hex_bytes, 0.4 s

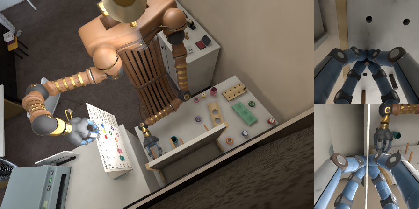R -473 790 209, 19 98 10, 93 -15 -33, 3, tips 0 -10 178, 12 0 178, 0 12 178, -11 0 178. L -195 1212 119, 44 -1 -90, 60 75 28, 8, tips 0 14 179, 13 0 179, 0 -14 179, -14 1 179. Base. Camera 2141, -15 90 41, 99 17 0

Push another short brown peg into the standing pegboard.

800800800800800800FFF8007EC8148008008008008008008008008008007F583D800800800FFF800800800800800800800800800800800800800800800
